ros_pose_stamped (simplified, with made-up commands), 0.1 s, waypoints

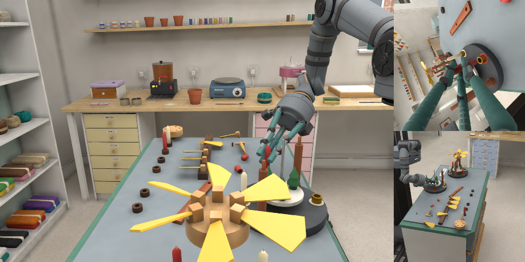R 467 54 938, 10 87 -48, 45 -47 -76, 20. Base. Camera 196 715 1256, 56 -76 -33, -81 -58 -4
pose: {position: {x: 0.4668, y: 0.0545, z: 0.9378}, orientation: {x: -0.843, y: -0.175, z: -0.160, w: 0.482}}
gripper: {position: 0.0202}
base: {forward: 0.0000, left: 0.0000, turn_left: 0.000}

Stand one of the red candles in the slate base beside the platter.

pose: {position: {x: 0.4658, y: 0.0544, z: 0.9288}, orientation: {x: -0.844, y: -0.176, z: -0.159, w: 0.481}}
gripper: {position: 0.0002}
base: {forward: -0.0004, left: 0.0002, turn_left: 0.000}
